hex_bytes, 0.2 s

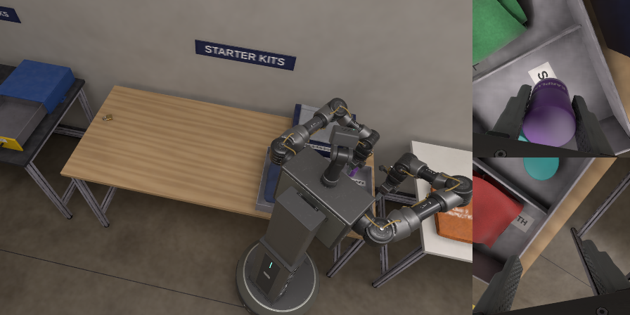R 833 1514 875, 0 100 0, 79 0 61, 68. L 736 1588 1072, 0 100 0, 79 0 61, 45. Base. Camera 1681, 4 81 58, 100 -5 0

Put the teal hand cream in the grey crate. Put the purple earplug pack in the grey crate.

8008008008008008006248007FE94E800800800A2B800800800
